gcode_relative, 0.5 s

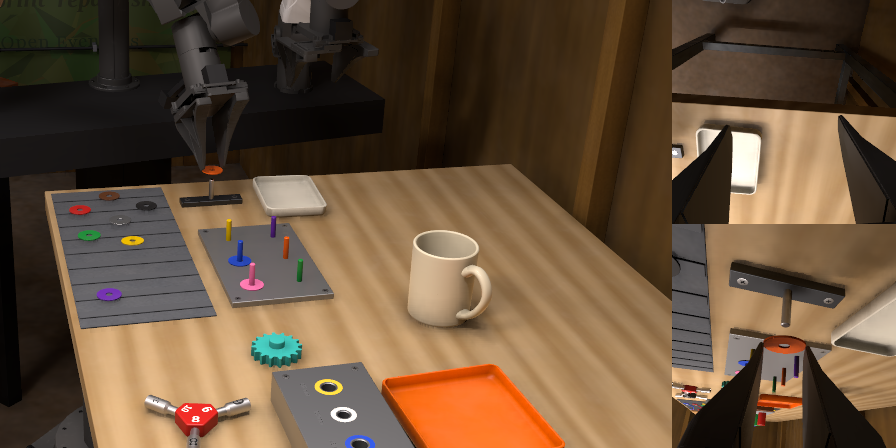R 405 2 885, 61 2 -79, -3 100 0, 28. L 308 207 963, 0 1 -100, -1 100 1, 75. Camera 1799 -567 1493, -79 44 -42, 46 89 7

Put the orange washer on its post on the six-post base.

T1 G91 G1 X55.3 Y7.3 Z9.0 A0.1 B-2.5 C7.6 S25.0
